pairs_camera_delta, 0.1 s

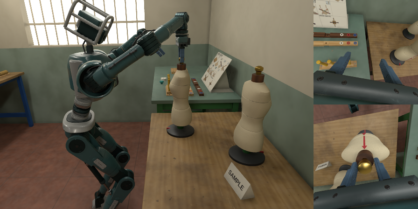R 134 -246 1191, 3 93 36, -6 -36 93, 43. L 38 -369 1594, 70 72 7, -28 35 -89, 76. Base. Camera 651, -2 -93 -37

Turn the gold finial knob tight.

R: position x=+0 y=+0 z=+0 rotation rx=-0.7 ry=-20.2 rz=-8.0 | base forward=+0 left=+0 turn_left=+0.0
